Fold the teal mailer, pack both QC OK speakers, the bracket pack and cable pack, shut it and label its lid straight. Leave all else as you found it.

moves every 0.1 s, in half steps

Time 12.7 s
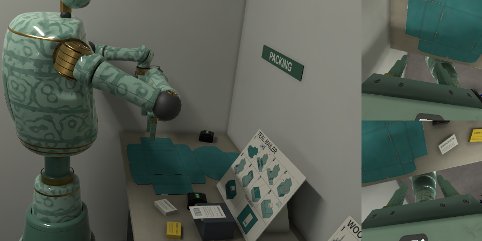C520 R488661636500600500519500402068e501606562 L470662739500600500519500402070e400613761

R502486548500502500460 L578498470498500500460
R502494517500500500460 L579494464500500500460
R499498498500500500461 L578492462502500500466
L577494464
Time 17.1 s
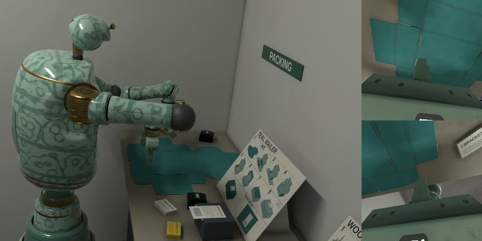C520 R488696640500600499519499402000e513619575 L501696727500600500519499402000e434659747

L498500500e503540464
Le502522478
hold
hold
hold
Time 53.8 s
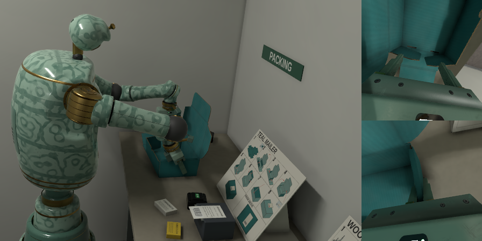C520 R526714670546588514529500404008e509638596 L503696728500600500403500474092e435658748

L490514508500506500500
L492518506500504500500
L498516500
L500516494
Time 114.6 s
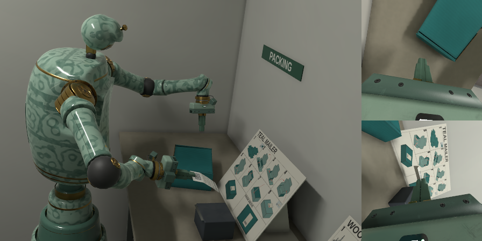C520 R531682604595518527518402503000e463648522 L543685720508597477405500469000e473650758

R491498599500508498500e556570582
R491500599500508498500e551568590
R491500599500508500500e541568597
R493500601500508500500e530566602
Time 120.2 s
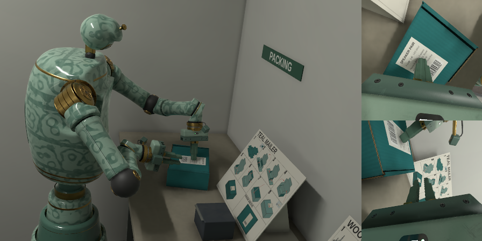C520 R520684634594519528519402503014e474666546 L534699669508597477404501471000e482663734

R518474418502488500500e485418401
R510484449502492500500
R505494484
hold
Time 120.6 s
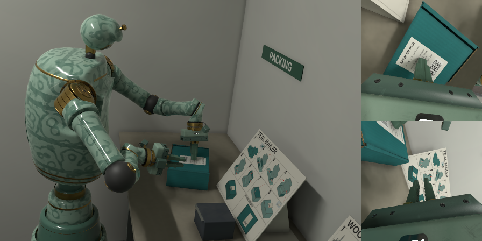C520 R522680623592519534519402503014e472654533 L534699669508597477404501471000e482663734

L498514498
L498502498
L492490499
L464488499
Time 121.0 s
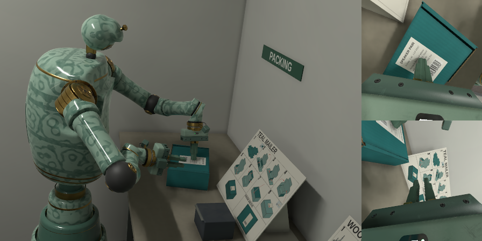C520 R522680623592519534519402503014e472655533 L533699669507597477404500471000e482663734

L436496503
L450514506
L480526503
L496520498
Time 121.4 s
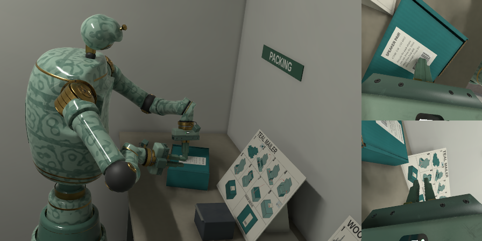C520 R522680623592519534519402503014e472655533 L525700670508597476404501471000e478664739

hold
hold
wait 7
R502500500
R504502500
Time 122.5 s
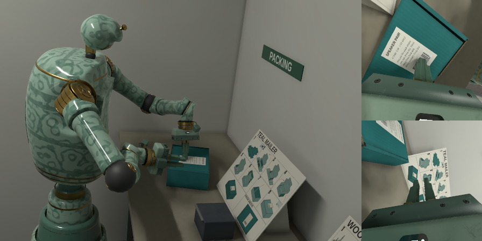C520 R522680623592519534519402503014e472655533 L525700670508597477404501471000e478664739

hold
hold
hold
R502500500500500500540 L501478508500500502540e504492504
R502500500500500500540 L504444522500500502540
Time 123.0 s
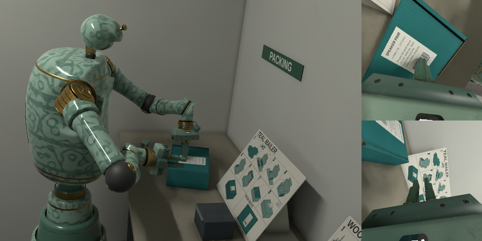C520 R523680623592519534519402503029e472655533 L524698670507597477404500471006e479664739

R500498500500500500531 L514440553500500500540
L518464581500500500523
L521478595
L521482597e471484548
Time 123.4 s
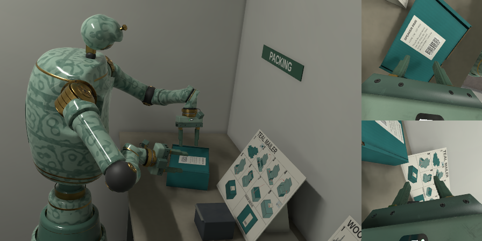C520 R523680623592519534519402503060e472654533 L528689685507597477404500471060e477656749

L521484597
L521484595
L521484597
L521484595
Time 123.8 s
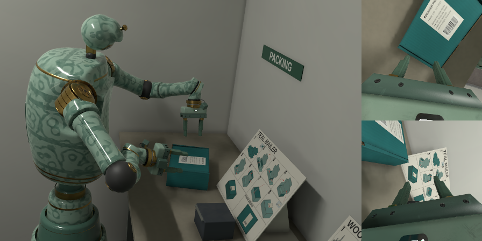C520 R523680623592519534519402503060e472654533 L533685706507597477404500471060e471652758

L521484595
L519484589
L512490555
hold
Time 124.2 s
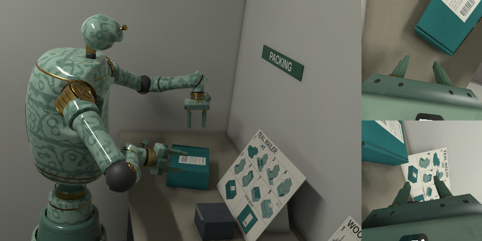C520 R523680623592519534519402503060e472654533 L537682724507597477404500471060e468648763

L500500500
hold
hold
hold
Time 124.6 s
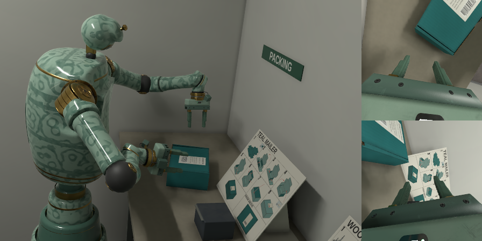C520 R523680623592519534519402503060e472655533 L537683724507597477404500471060e468648763

R498498500
R496498500 L498502500
hold
L500500500
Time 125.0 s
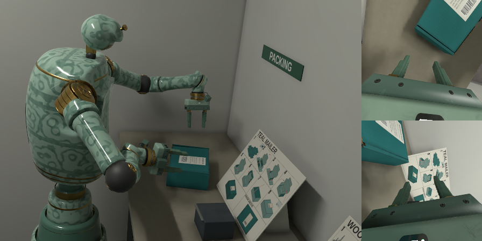C520 R522680623592519534519402503060e472655533 L537683724507597477404500471060e468648763

hold
R500500500
hold
hold
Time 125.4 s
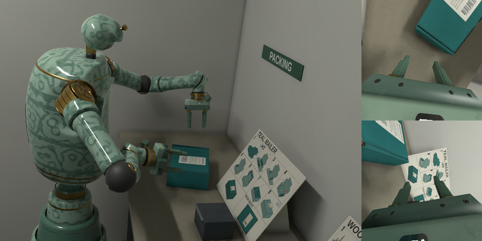C520 R522680623592519534519402503060e472655533 L537683724507597477404500471060e468648763

hold
hold
hold
hold
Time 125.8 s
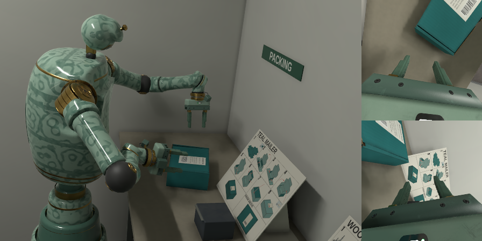C520 R522680623592519534519402503060e472655533 L537683724507597477404500471060e468648763

done
